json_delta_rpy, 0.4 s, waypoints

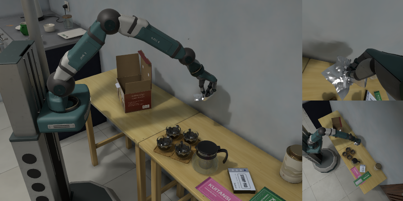R 715 58 227, 0 0 -100, 100 7 0, 0, tips 15 38 125, 22 50 126, 4 49 125. Base. Camera 372 -1094 923, 6 85 -53, 100 -7 -1

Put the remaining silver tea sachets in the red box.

{"arm": {"position": {"x": -133.0, "y": 54.7, "z": 54.0}, "rotation": {"roll": -0.1, "pitch": 1.1, "yaw": 6.7}, "thumb": {"thumb_x": 2.0, "thumb_y": 15.9, "thumb_z": -5.5}, "index": {"index_x": -2.3, "index_y": -11.2, "index_z": -4.7}, "middle": {"middle_x": 0.6, "middle_y": -4.9, "middle_z": -2.4}}, "base": {"forward": 0.1, "left": 0.0, "turn_left": 0.0}}
